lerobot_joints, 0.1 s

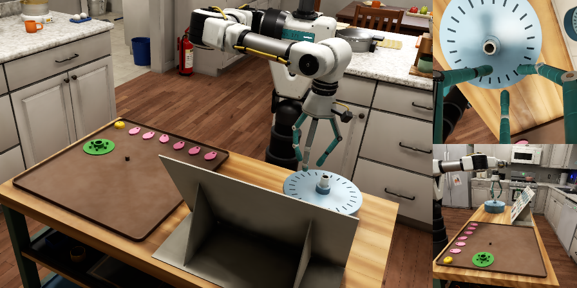R joints 103 0 -93 73 -80 90 -47, 496 173 154, 2 -1 -100, 49 -87 2, 44, tips 0 -28 199, 25 14 199, -25 14 199. Torso joints 343. Base. Camera 1444 299 728, -80 -33 -50, -41 91 5
{"j1.pos": 103.1, "j2.pos": 0.5, "j3.pos": -93.1, "j4.pos": 73.1, "j5.pos": -80.4, "j6.pos": 90.5, "j7.pos": -46.9, "grip.pos": 25, "thumb_x.pos": 0.0, "thumb_y.pos": -28.5, "thumb_z.pos": 198.9, "index_x.pos": 24.5, "index_y.pos": 14.4, "index_z.pos": 199.0, "middle_x.pos": -24.7, "middle_y.pos": 14.4, "middle_z.pos": 199.2, "t1.pos": 343.2, "forward.pos": 0.0, "left.pos": 0.0, "turn_left.pos": 0.0}

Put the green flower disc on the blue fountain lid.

{"j1.pos": 103.5, "j2.pos": 12.2, "j3.pos": -94.6, "j4.pos": 84.4, "j5.pos": -80.2, "j6.pos": 89.4, "j7.pos": -41.5, "grip.pos": 25, "thumb_x.pos": 0.0, "thumb_y.pos": -28.5, "thumb_z.pos": 198.8, "index_x.pos": 24.2, "index_y.pos": 13.9, "index_z.pos": 199.0, "middle_x.pos": -25.0, "middle_y.pos": 14.7, "middle_z.pos": 199.2, "t1.pos": 344.0, "forward.pos": 0.0, "left.pos": 0.0, "turn_left.pos": 0.0}
